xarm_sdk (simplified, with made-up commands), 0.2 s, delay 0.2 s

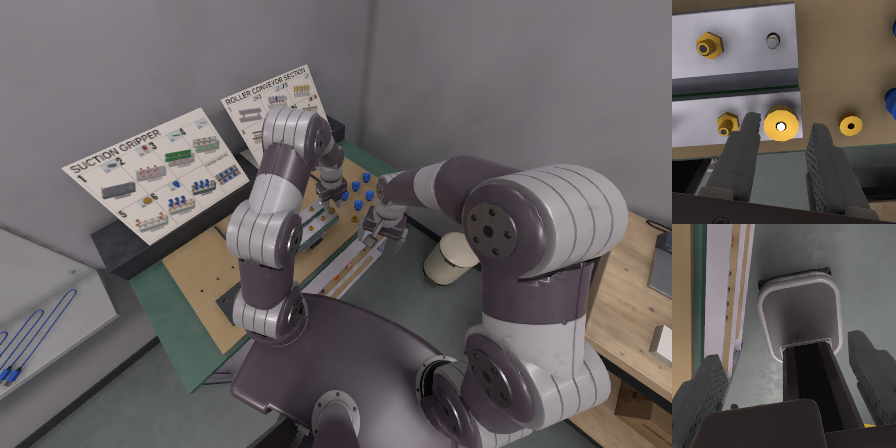R 348 36 1062, 0 0 -100, 0 -100 0, 94. L 473 237 984, -1 -1 -100, 79 -61 0, 36. Base. Camera 8 29 1631, 51 21 -83, 38 -92 0
right.set_servo_cartesian([348.4, 36.1, 1061.9, 179.9, 0.1, 0.0])
right.set_gripper_position(850)
left.set_servo_cartesian([473.1, 237.2, 983.8, -179.9, 0.4, 52.6])
left.set_gripper_position(328)
base.move(0.0, 0.0, 0.0)

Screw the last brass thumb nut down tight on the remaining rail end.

right.set_servo_cartesian([348.4, 35.8, 1061.9, 179.9, 0.1, 0.0])
left.set_servo_cartesian([488.8, 216.0, 997.3, -179.6, 0.2, 94.4])
left.set_gripper_position(438)
